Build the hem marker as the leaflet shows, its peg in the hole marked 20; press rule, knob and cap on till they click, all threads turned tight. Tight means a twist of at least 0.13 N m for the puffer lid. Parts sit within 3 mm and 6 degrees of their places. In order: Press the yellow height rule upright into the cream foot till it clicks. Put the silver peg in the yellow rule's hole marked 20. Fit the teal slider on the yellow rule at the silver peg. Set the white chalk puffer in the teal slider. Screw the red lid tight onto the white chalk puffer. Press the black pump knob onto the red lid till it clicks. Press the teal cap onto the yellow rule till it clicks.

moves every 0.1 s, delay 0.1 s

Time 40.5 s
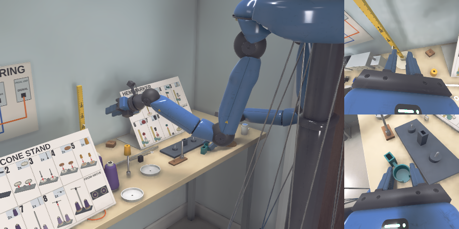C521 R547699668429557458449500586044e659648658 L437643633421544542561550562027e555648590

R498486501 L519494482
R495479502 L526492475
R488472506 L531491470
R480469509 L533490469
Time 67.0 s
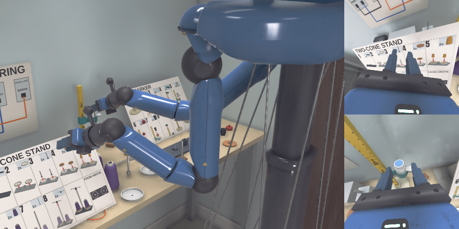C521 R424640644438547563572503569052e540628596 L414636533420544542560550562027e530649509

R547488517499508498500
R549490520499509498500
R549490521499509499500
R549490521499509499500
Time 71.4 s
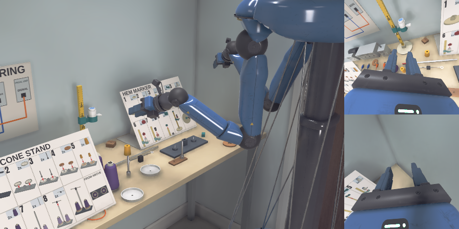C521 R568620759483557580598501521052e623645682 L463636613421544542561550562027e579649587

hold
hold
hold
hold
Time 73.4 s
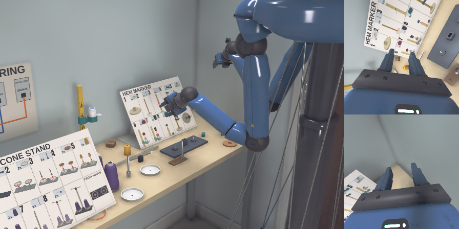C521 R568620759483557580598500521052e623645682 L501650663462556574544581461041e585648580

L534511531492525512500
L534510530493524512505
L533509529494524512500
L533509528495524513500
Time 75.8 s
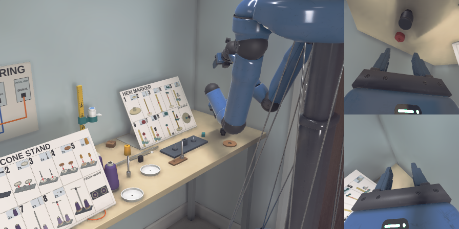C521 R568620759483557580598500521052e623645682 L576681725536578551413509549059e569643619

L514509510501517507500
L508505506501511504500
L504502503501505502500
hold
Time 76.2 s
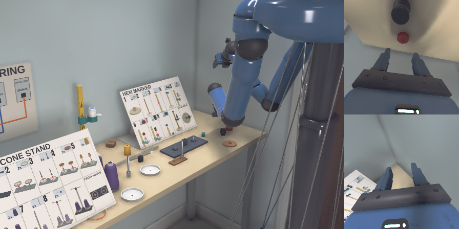C521 R568620759483557580598500521052e623645682 L581685729540581544426500568059e569641625

hold
hold
hold
L501505501500500500497
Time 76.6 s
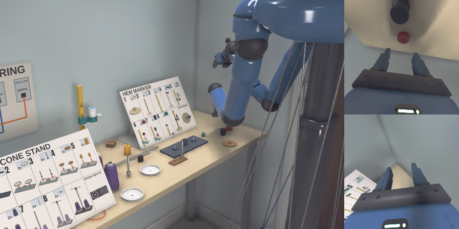C521 R568620759483557580598500521052e623645682 L582685729540581544426500568059e569641625

L502512502499500500494
L504520504
L505526505
L505525504
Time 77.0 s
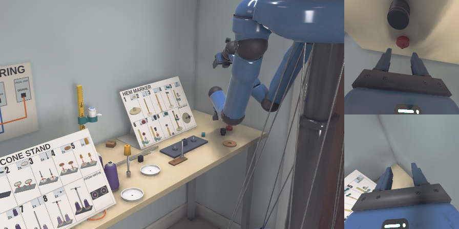C521 R568620759483557580598500521052e623645682 L583694731540581543426501568053e569640627

L504520503
L502513502
L501507501
hold
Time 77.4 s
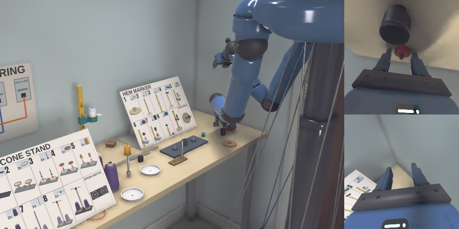C521 R568620759483557580598500521052e623645682 L584700732540581543426500568053e569639629

hold
L500500500500500500460
L500500500500500500460
L500499500500500500460
L500499500500500500460
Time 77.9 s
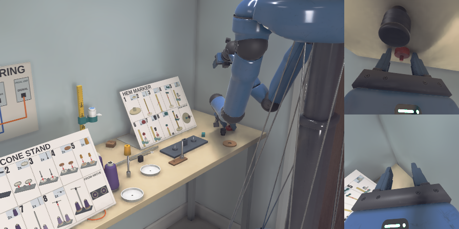C521 R568620759483557580598500521052e623645682 L584700732540581543426500568038e570639629

L500500500500500500490
L500500500500500500490
L500500500500500500490
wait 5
L500496499
L499492499
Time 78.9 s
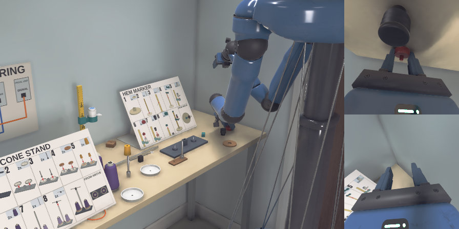C521 R568620759483557580598500521052e623645682 L584700732540581543426500568037e570639629

L494485498500497500500
L487479496500493500500
L474477493500487500500
L462478489500481500500
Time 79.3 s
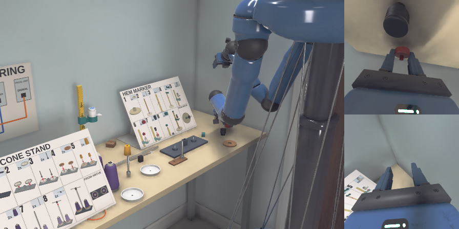C521 R568620759483557580598500521052e623645682 L580693731536581546421500562037e569641624

L455479487500478500500
L451480486501476500500
L449481486501475501500
L449481485500475501500
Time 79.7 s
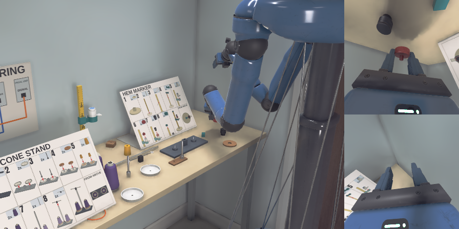C521 R568620759483557580598500521052e623645682 L559683725518581556405500531037e567645614

L450481485500475500500
L450481485500475500500
L449481484500475501500
L449481484500475501500
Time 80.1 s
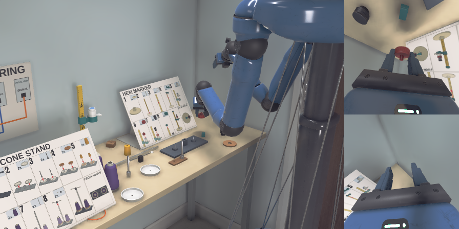C521 R568620759483557580598500521052e623645682 L534674716493581559401500489037e566646609

L450481484500475501500
L449481483500475501500
L450482481500475501500
L451483479500475500500
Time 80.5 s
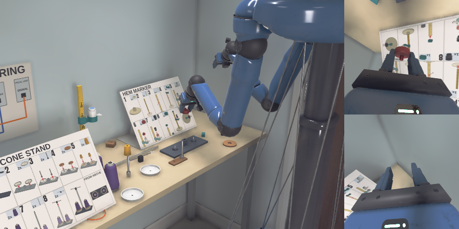C521 R568620759483557580598500521052e623645682 L515666709474580553410499457037e563646610

L451485476500475500500
L451486474500475501500
L452486473500475501500
L453486473499475500500
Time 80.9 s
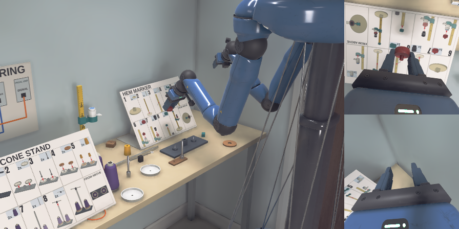C521 R568620759483557580598500521052e623645682 L493660698455580540433500426037e558644613

L453486473500475500500
L453486472500476501500
L453486472499476501500
L454486472500475501500
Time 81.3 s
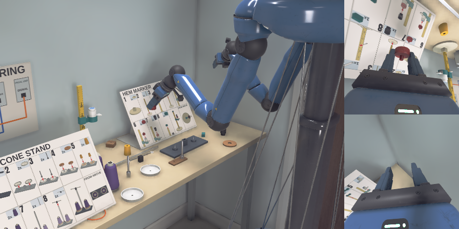C521 R568620759483557580598500521052e623645682 L473654685444580521465499406037e549640617

L455486472500475501500
L455486472500475500500
L455486472500476500500
L456486472500476500500
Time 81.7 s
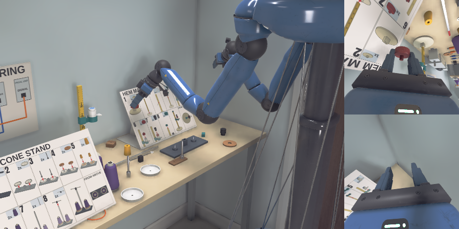C521 R568620759483557580598500521052e623645682 L452648672440580498503500400037e537633623

L456486472500475501500
L457486472500475501500
L458486472500476500500
L458486473500477500500
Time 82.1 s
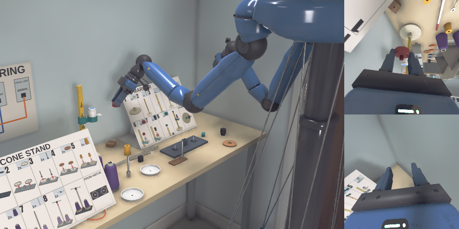C521 R568620759483557580598500521052e623645682 L433642659445579475540500408037e522621627

L460487474500477501500
L464490477501479501500
L474496484501486500500
L485502490500492500500
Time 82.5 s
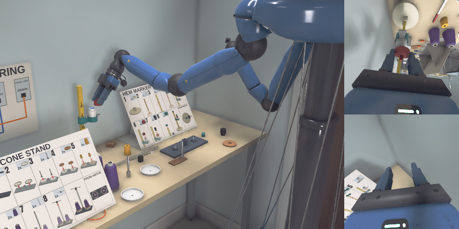C521 R567620759483557580598500521052e623645682 L416637648455579459568500427037e507603630

L494504496500496501500
L499504500
hold
L500501500
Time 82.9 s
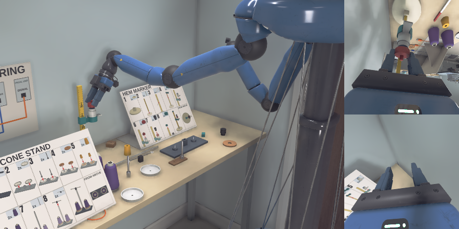C521 R568620759483557580598500521052e623645682 L413639646457579456572501431037e506601630

hold
hold
hold
L501500500
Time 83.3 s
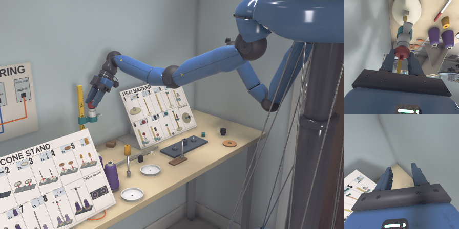C521 R568620759483557580598500521052e623645682 L413639646457579456572501431037e506601630

L500501499
L500503499
L500504499
L500505499
L499504499
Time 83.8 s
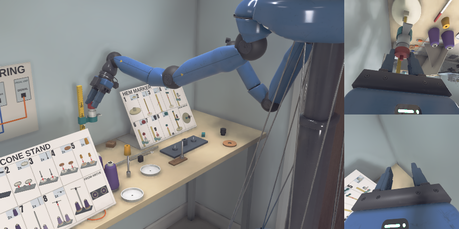C521 R568620759483557580598500521052e623645682 L413641646457579456572501430037e506601629

L500503500
L500502500
hold
hold
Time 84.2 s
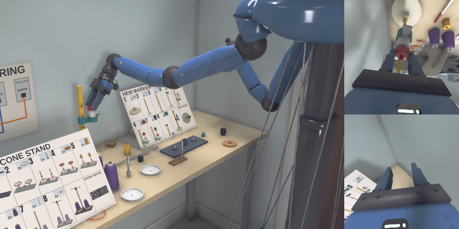C521 R568620759483557580598500521052e623645682 L413642646457579456572501431037e506601629

L500500500500509499500
L499501501499519499500
L499501501499530499500
L499501502499540499500
